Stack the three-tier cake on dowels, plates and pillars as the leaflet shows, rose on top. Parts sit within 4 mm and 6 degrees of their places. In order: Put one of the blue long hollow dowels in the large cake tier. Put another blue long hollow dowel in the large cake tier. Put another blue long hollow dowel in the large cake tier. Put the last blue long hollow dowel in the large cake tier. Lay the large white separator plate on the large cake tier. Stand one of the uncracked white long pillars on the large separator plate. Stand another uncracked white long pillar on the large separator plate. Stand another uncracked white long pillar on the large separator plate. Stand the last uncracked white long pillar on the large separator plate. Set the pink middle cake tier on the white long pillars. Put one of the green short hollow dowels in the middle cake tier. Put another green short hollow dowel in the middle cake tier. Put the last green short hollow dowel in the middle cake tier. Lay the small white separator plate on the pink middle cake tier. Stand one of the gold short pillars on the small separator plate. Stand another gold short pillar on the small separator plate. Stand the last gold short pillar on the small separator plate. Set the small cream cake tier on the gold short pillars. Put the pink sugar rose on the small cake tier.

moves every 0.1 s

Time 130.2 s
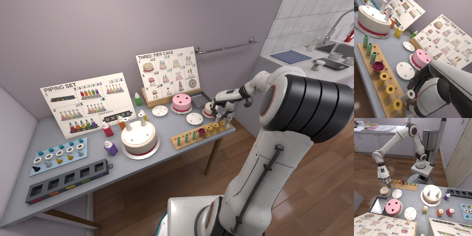C546 R563642395500600500419499559020t521545677i534587678m509586678r486557594l469556585e551539293

Rt501507498i499498499m500499499r500500496l501500496
Rt501512496i499496498m500497497
Rt501508498m500496499r500500496l501501496
Rt500505499r500500496l501501496
Rr500500496
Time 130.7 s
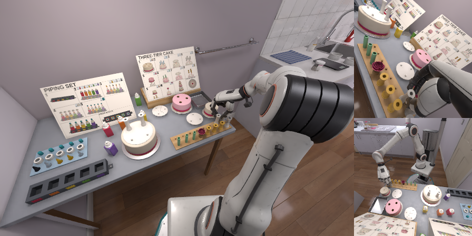C546 R563642395500600501419499559018t521547676i534587678m509587677r486557589l470556580e551539293

Rr500501496l500501497
Rt501507498r499501496l500501497
R500498499
R500497499r499501496l500501497
R499491499
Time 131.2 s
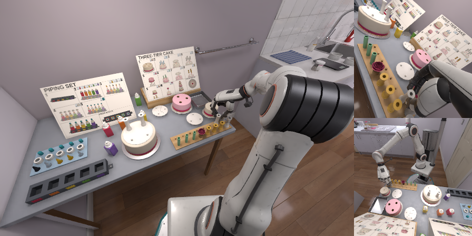C546 R563642395500600501419499559018t521547676i534587678m509586677r486558584l470558575e551539293

R499481499r500501497l500501497
R490473495r500502498l500501498
R475470489500499500500
R461473484500498500500
R454481481500498500500t501509498i499495499m500496499r499502499
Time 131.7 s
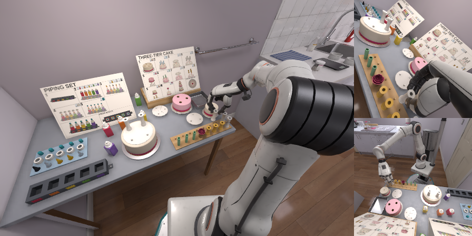C546 R553629391500600501418499558018t521547676i534587678m509586677r486560580l469559572e545535284

R453488480499498500500t502510497i499494498
R452490480499498501500t502511497m500495498
R452491480500498501500i499493498
R452491479500498501500
R451490479500497501500
